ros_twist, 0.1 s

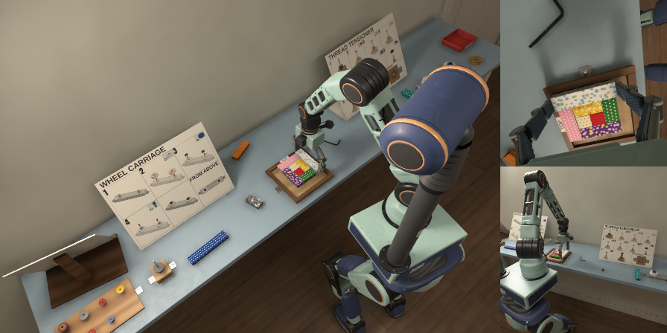R 436 108 34, 0 0 -100, -98 -19 0, 126. Base. Camera -335 613 1217, 58 -19 -79, -44 -89 -10

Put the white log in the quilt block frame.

twist: {linear: {x: 0.004, y: -0.004, z: -0.023}, angular: {x: 0.00, y: 0.00, z: 0.00}}
gripper: {position: 0.121}
cmd_vel: {linear: {x: 0.000, y: 0.000}, angular: {z: 0.00}}
